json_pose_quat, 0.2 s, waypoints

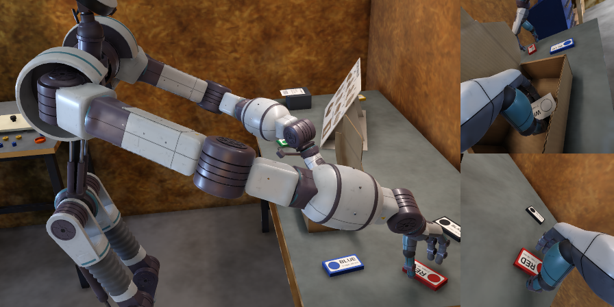R 942 -347 46, 8 -10 -99, 82 58 1, 75, tips 21 10 153, 30 106 155, 5 106 155. L 730 -8 24, 0 -1 -100, -69 72 -1, 53, tips 21 -19 153, 30 -92 154, 6 -93 155. Base. Camera 487 -1345 946, -4 88 -47, 100 0 -7
{"right": {"position": [0.942, -0.347, 0.046], "rotation": [0.057, 0.460, 0.886, -0.026], "gripper": 0.075, "thumb": [0.021, 0.010, 0.153], "index": [0.030, 0.106, 0.155], "middle": [0.005, 0.106, 0.155]}, "left": {"position": [0.730, -0.008, 0.024], "rotation": [0.001, 0.371, -0.929, 0.006], "gripper": 0.053, "thumb": [0.021, -0.019, 0.153], "index": [0.030, -0.092, 0.154], "middle": [0.006, -0.093, 0.155]}, "base": [0.000, 0.000, 0.000]}

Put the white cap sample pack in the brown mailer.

{"right": {"gripper": 0.076, "thumb": [0.021, 0.011, 0.153], "index": [0.029, 0.106, 0.155]}, "left": {"gripper": 0.066, "thumb": [0.021, -0.013, 0.153], "index": [0.030, -0.101, 0.154], "middle": [0.006, -0.101, 0.155]}}
